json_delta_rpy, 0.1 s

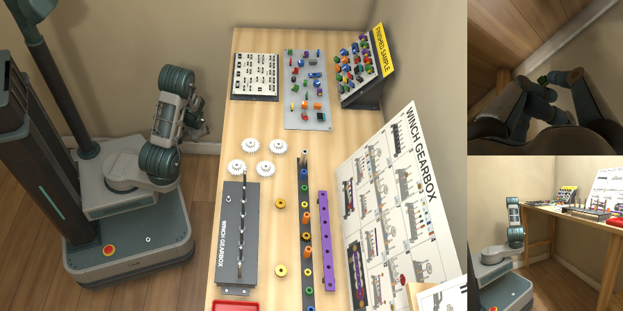R 380 241 322, 8 40 -92, 23 89 40, 0, tips 0 13 140, 17 0 159, 0 -21 98, -17 0 159. Base. Camera 214 -911 1725, 17 57 -81, 96 -29 -1

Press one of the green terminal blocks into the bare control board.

{"arm": {"position": {"x": -3.1, "y": -6.5, "z": 19.4}, "rotation": {"roll": -1.4, "pitch": 0.6, "yaw": -0.4}}}
